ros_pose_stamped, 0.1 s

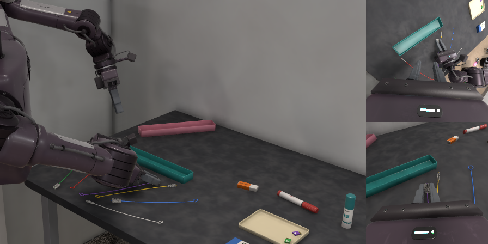R 471 255 15, 80 22 -55, 27 -96 0, 14. L 380 398 192, 25 -37 -89, 0 -92 39, 31. Camera 232 -1361 889, 18 90 -39, 98 -18 3
right_pose: {position: {x: 0.4706, y: 0.2549, z: 0.0149}, orientation: {x: -0.872, y: -0.119, z: -0.470, w: 0.063}}
right_gripper: {position: 0.0137}
left_pose: {position: {x: 0.3796, y: 0.3976, z: 0.1921}, orientation: {x: 0.972, y: 0.024, z: 0.124, w: 0.196}}
left_gripper: {position: 0.0314}

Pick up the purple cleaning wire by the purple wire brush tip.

right_pose: {position: {x: 0.4710, y: 0.2538, z: 0.0249}, orientation: {x: -0.873, y: -0.120, z: -0.468, w: 0.062}}
right_gripper: {position: 0.0101}
left_pose: {position: {x: 0.3813, y: 0.3900, z: 0.1878}, orientation: {x: 0.968, y: 0.024, z: 0.135, w: 0.212}}
